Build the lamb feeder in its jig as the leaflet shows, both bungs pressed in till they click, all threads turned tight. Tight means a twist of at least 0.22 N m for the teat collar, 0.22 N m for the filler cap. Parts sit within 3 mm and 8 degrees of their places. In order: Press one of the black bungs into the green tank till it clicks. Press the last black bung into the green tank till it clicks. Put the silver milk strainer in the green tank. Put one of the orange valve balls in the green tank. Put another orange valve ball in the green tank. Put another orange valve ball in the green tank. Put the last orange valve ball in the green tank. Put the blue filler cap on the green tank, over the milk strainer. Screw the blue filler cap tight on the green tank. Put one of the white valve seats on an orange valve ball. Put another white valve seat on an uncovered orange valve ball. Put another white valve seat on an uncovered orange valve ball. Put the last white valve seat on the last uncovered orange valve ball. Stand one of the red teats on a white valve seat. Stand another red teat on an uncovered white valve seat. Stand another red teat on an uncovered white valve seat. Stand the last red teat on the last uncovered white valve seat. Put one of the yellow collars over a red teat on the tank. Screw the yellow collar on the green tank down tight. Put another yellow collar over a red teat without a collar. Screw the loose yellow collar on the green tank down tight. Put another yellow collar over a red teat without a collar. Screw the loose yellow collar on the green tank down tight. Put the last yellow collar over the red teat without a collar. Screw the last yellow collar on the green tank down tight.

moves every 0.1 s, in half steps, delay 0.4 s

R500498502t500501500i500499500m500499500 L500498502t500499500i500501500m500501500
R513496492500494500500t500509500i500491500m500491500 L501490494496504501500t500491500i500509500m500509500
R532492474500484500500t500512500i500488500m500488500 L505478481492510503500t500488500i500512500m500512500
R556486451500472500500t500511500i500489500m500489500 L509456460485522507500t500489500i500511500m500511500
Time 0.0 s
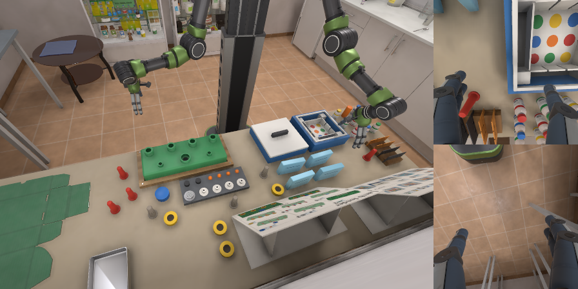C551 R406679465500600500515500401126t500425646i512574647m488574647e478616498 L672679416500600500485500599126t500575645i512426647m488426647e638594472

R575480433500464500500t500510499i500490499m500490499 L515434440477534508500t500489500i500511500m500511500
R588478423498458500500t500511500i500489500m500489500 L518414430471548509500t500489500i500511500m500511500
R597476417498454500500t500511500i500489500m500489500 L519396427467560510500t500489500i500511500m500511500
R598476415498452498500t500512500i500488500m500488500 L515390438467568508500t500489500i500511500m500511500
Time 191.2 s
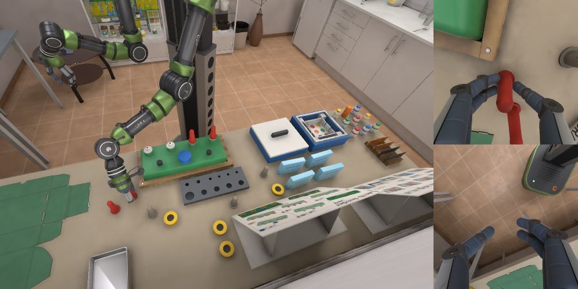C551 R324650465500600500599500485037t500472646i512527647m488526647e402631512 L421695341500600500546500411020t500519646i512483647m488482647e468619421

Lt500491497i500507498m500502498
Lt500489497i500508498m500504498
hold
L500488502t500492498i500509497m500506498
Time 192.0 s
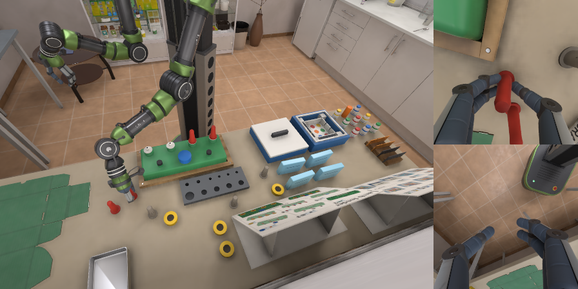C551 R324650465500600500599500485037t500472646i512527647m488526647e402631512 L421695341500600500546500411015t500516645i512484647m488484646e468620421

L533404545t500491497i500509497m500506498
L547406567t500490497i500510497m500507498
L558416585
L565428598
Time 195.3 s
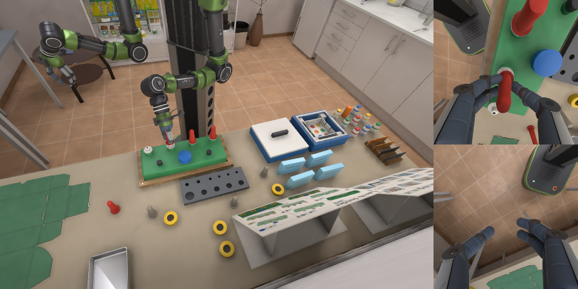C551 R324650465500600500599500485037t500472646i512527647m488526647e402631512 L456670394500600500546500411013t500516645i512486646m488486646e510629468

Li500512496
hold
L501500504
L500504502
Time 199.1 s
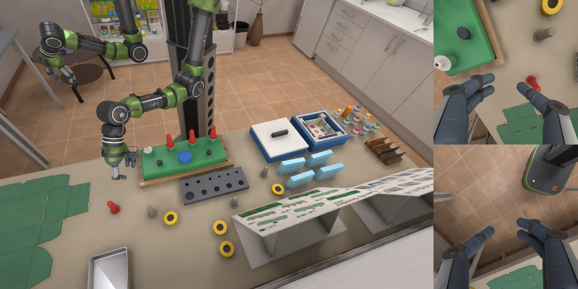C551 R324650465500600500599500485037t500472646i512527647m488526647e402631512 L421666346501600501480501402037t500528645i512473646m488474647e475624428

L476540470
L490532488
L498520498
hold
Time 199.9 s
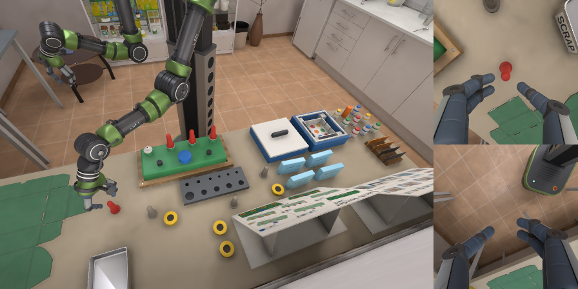C551 R324650465500600500599500485037t500472646i512527647m488526647e402631512 L407678328500600500460500408037t500528645i512473646m488474647e465615413

L506560497
L504564497
L504560499
L502552502
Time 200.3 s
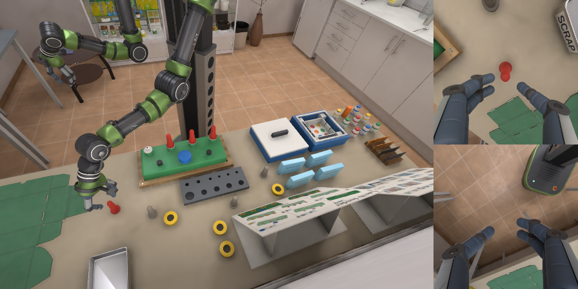C551 R324650465500600500599500485037t500472646i512527647m488526647e402631512 L407680328500600500460500408037t500528645i512473646m488474647e465614413

L502540502
L502530502
L502518502
hold
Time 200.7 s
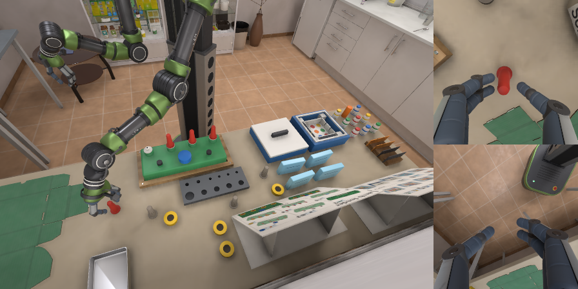C551 R324650465500600500599500485037t500472646i512527647m488526647e402631512 L407690327500600500460500408037t500528645i512473646m488474647e464613411

L500500502
Lt500497500i500504500m500504500
L500500502t500496500m500505500
Li500504500m500505500
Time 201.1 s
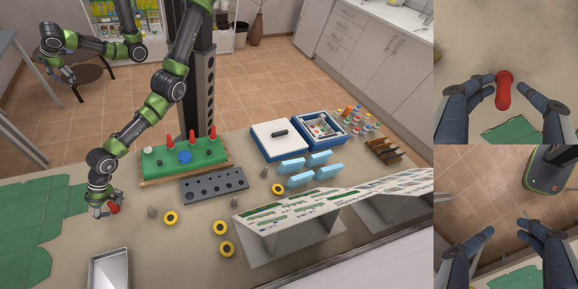C551 R324650465500600500599500485037t500472646i512527647m488526647e402631512 L408695327500600500460500408037t500528645i512473646m488474647e463612409

L502500502t500496500i500504500m500505500
Lt500496500i500504500m500505500
Lt500496500i500504500m500505500
Lt500496500i500504500m500505500
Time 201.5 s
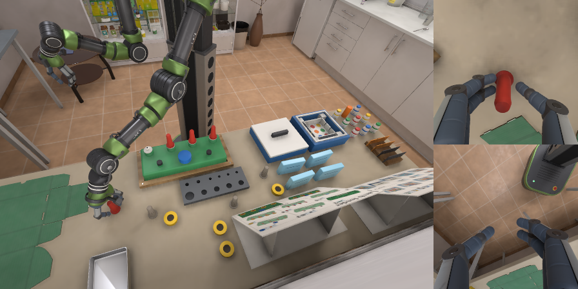C551 R324650465500600500599500485037t500472646i512527647m488526647e402631512 L407695327500600500460500408030t500524645i512477646m488478647e463611409

Lt500496500i500504500m500505500
Lt500496500i500504500m500505500
Lt500501500i500504500m500500499
Lt500499500i500501500m500503499
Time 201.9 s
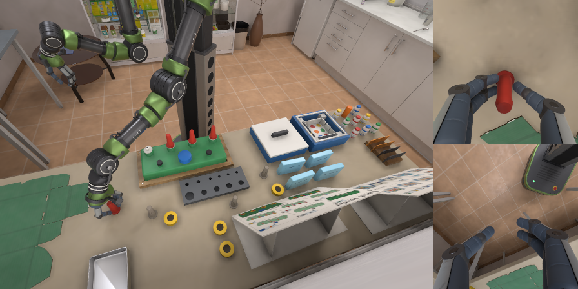C551 R324650465500600500599500485037t500472646i512527647m488526647e402631512 L407695327500600500460500408021t500520645i512481646m488483647e463612409

Lt500494498i500503499m500506498
Lt500491497i500504498m500507498
hold
Li500505498
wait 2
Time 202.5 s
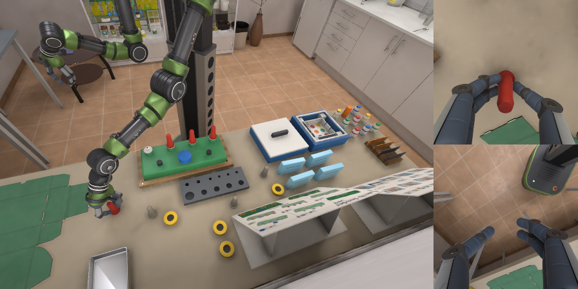C551 R324650465500600500599500485037t500472646i512527647m488526647e402631512 L407695327500600500460500408016t500518645i512484646m488485647e463612409

Lm500507498
hold
hold
L503482504
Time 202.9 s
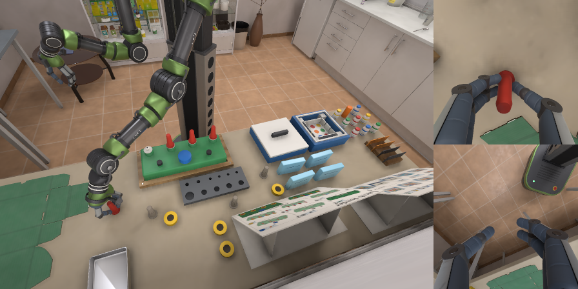C551 R324650465500600500599500485037t500472646i512527647m488526647e402631512 L407695327500600500460500408015t500517645i512484646m488485647e463612409

L504464509
L511448526
L521438547
L531432570t500493498
L536430587t500492497i500506498m500507497
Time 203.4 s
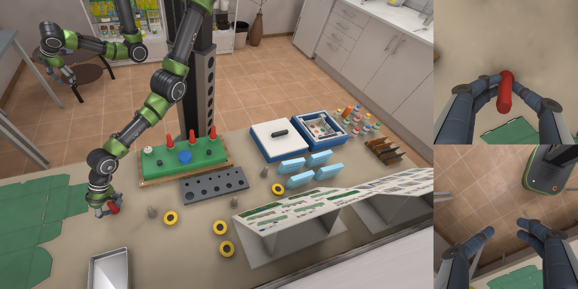C551 R324650465500600500599500485037t500472646i512527647m488526647e402631512 L408694327500600500460500408015t500517645i512485646m488486647e464613411

L541428600t500491497m500508497
L544428606i500507498
L546428607
L546430607
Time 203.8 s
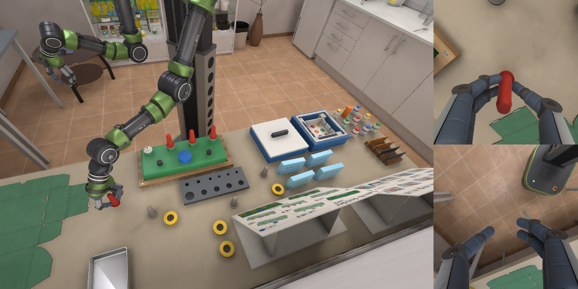C551 R324650465500600500599500485037t500472646i512527647m488526647e402631512 L411684334500600500460500408014t500517645i512485646m488486647e471621422

L544430608
L544430608
L546430607
L546432605
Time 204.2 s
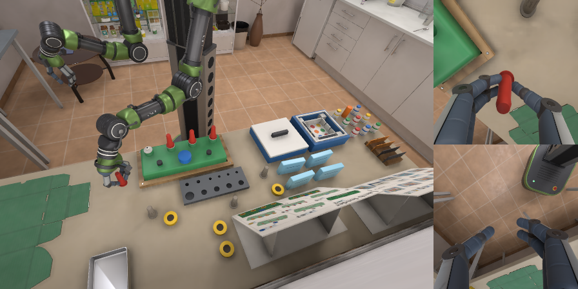C551 R324650465500600500599500485037t500472646i512527647m488526647e402631512 L417673351499600499460499408013t500516644i512485646m488486646e480627436

L543436600
L539446592
L533464579
L526484564
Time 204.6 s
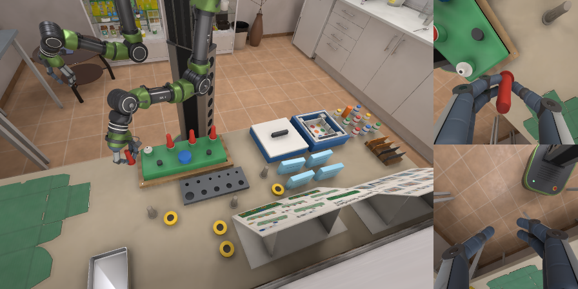C551 R324650465500600500599500485037t500472646i512527647m488526647e402631512 L424661369499600499460499408013t500516644i512485646m488486646e489630448

L518502541
L510516523t500494498i500505498
L506518509t500495499i500504499m500506498
L503516504
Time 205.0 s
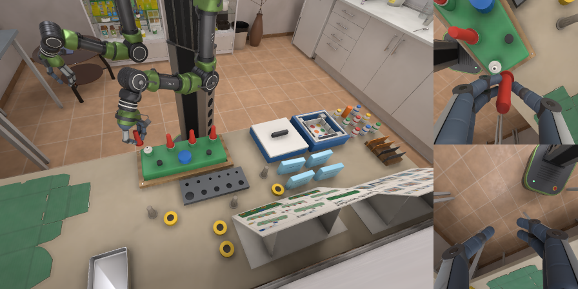C551 R324650465500600500599500485037t500472646i512527647m488526647e402631512 L430653384499600499460499408013t500516644i512486646m488486646e496631456

hold
hold
hold
hold
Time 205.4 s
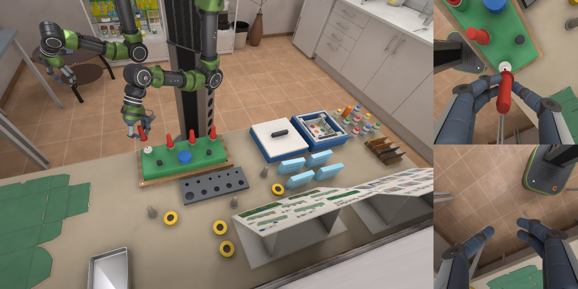C551 R324650465500600500599500485037t500472646i512527647m488526647e402631512 L432655387500600500460500408014t500517645i512485646m488486646e499631458

L502522502
L503544504
L503560504
L505560503
L502554502
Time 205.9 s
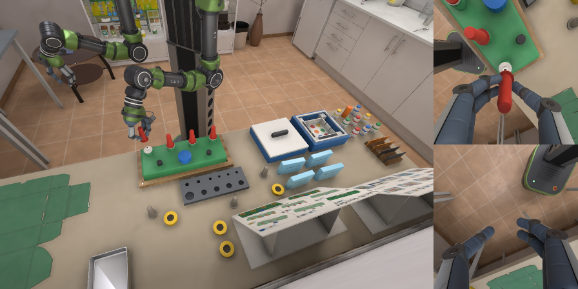C551 R324650465500600500599500485037t500472646i512527647m488526647e402631512 L432656387500600500460500408014t500517645i512485646m488486646e499631458

L502546502
L502536502
L502526502
hold
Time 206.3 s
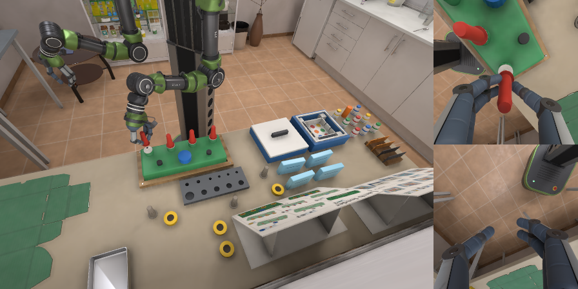C551 R324650465500600500599500485037t500472646i512527647m488526647e402631512 L432665388500600500460500408014t500517645i512485646m488486646e502630460

hold
Lt500492497i500506498
hold
hold
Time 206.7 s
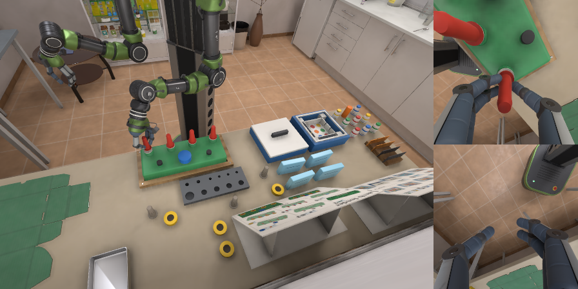C551 R324650465500600500599500485037t500472646i512527647m488526647e402631512 L432671388500600500460500408014t500517645i512485646m488486646e502630461

L500504502t500494498i500505498m500506498
L500508502
L500510502
L502510502t500495498i500504498m500504498
Lt500498500i500501500m500501500
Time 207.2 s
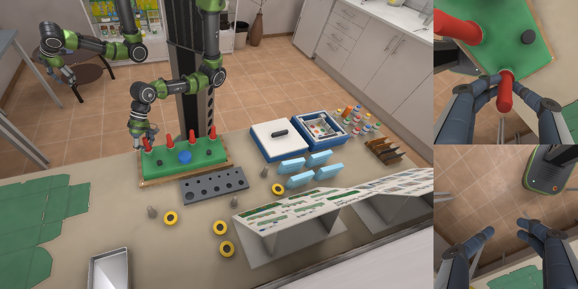C551 R324650465500600500599500485037t500472646i512527647m488526647e402631512 L432672388500600500460500408015t500517645i512485647m488486647e502630461

Lt500501500i500499500m500499500
Lt500502500i500498500m500498500
Lt500503500i500497500m500497500
Lt500504500i500496500m500496500
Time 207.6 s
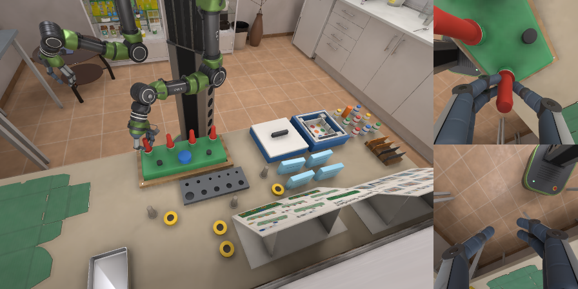C551 R324650465500600500599500485037t500472646i512527647m488526647e402631512 L432674388500600500460500408016t500518645i512484646m488485647e503630461

Lt500509500i500491500m500488500
Lt500506500m500491500
Lt500504500
Li500498500
hold
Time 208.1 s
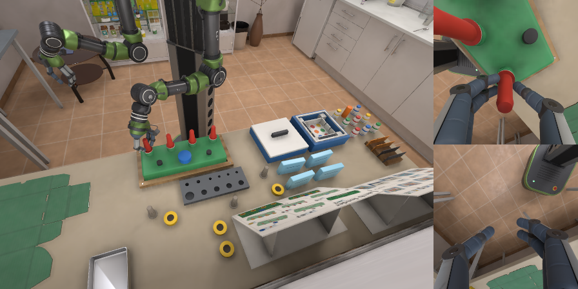C551 R324650465500600500599500485037t500472646i512527647m488526647e402631512 L432674388500600500460500408024t500522646i512480647m488481647e503630461

hold
L500474502498492500500
L500446502498484500500t500504500i500496500m500497500
L502414500498476500500t500512500i500488500m500488500
L508400497500470500500t500513500i500487500m500488500
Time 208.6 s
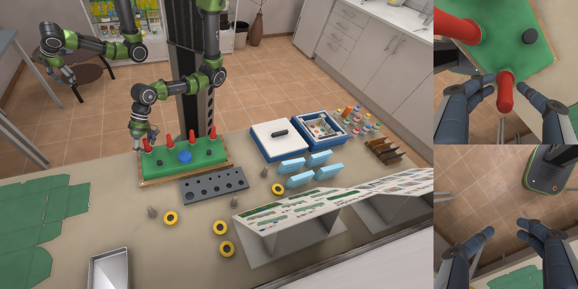C551 R324650465500600500599500485037t500472646i512527647m488526647e402631512 L432674388500600500460500408037t500527646i512474647m488473647e503630461

L528406475500466500500t500509500
L554426449502462500500
L578464427502460500500
L592494412500458498500
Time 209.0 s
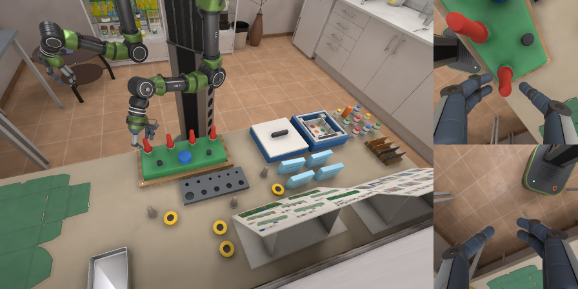C551 R324650465500600500599500485037t500472646i512527647m488526647e402631512 L433663388500600499470499404055t500537646i512465647m488465647e501630459

L597516409500460498500
L599524407500460498500
L599526407500460498500
L599528407498460498500
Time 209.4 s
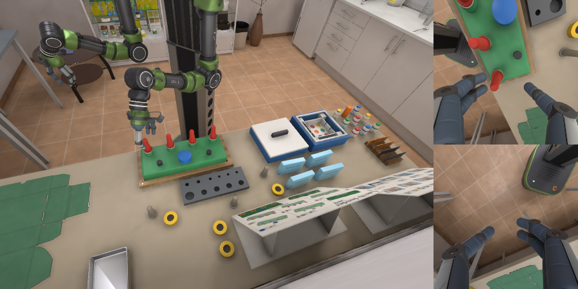C551 R324650465500600500599500485037t500472646i512527647m488526647e402631512 L443654377499600500492500400062t500540646i512461647m488461647e497631456

L596528405498460498500
L598530405498460498500
L598528405498458498500
L598530405498458498500
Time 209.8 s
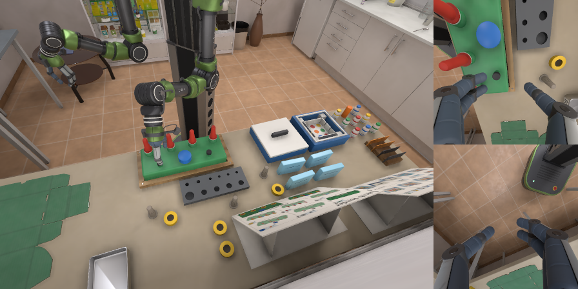C551 R324650465500600500599500485037t500472646i512527647m488526647e402631512 L459658362500600500515500401062t500540646i512460647m488461647e494631451

L599530407498460498500
L597530407500460498500
L597528407500460500500
L597528407498460500500
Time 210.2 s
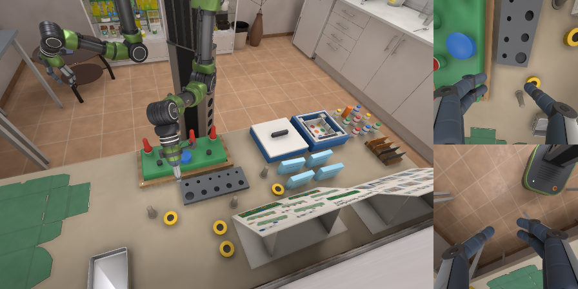C551 R324650465500600500599500485037t500472646i512527647m488526647e402631512 L475663346500600500538500407062t500540646i512460647m488461647e492630442

L599528407498460498500
L597528407498460498500
L590530412498462498500
L579532422498466498500
